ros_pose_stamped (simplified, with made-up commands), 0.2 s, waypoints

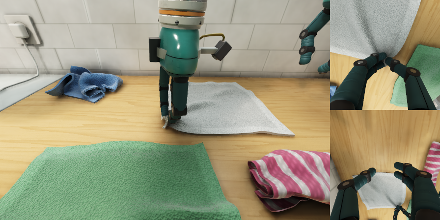R 489 -311 992, 0 -1 -100, -100 1 0, 40, tips 0 -29 145, 12 28 146, -12 28 147. L 424 -14 908, 6 5 -100, -98 -17 -6, 0, tips 0 9 146, 12 -4 148, -12 -8 147. Base. Head 0 33. Camera 197 0 1063, 84 0 -54, 0 -100 0
right_pose: {position: {x: 0.4890, y: -0.3111, z: 0.9916}, orientation: {x: 0.705, y: -0.710, z: 0.003, w: 0.001}}
right_gripper: {position: 0.0403}
right_thumb: {thumb_x: 0.0000, thumb_y: -0.0294, thumb_z: 0.1452}
right_index: {index_x: 0.0115, index_y: 0.0279, index_z: 0.1464}
right_middle: {middle_x: -0.0115, middle_y: 0.0280, middle_z: 0.1467}
left_pose: {position: {x: 0.4236, y: -0.0135, z: 0.9085}, orientation: {x: -0.764, y: 0.644, z: -0.006, w: 0.036}}
left_gripper: {position: 0.0000}
left_thumb: {thumb_x: 0.0000, thumb_y: 0.0092, thumb_z: 0.1457}
left_index: {index_x: 0.0115, index_y: -0.0045, index_z: 0.1476}
left_middle: {middle_x: -0.0115, middle_y: -0.0075, middle_z: 0.1466}
base: {forward: 0.0000, left: 0.0000, turn_left: 0.000}
head: {pan: 0.000, tilt: 0.576}

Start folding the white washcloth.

right_pose: {position: {x: 0.4919, y: -0.3049, z: 0.9876}, orientation: {x: 0.704, y: -0.710, z: 0.003, w: 0.001}}
right_gripper: {position: 0.0404}
right_index: {index_x: 0.0115, index_y: 0.0280, index_z: 0.1464}
right_middle: {middle_x: -0.0115, middle_y: 0.0287, middle_z: 0.1464}
left_pose: {position: {x: 0.4231, y: -0.0126, z: 0.9064}, orientation: {x: -0.764, y: 0.644, z: -0.006, w: 0.036}}
left_thumb: {thumb_x: 0.0000, thumb_y: -0.0045, thumb_z: 0.1393}
left_index: {index_x: 0.0115, index_y: 0.0078, index_z: 0.1419}
left_middle: {middle_x: -0.0115, middle_y: 0.0022, middle_z: 0.1424}
base: {forward: -0.0002, left: 0.0000, turn_left: 0.000}
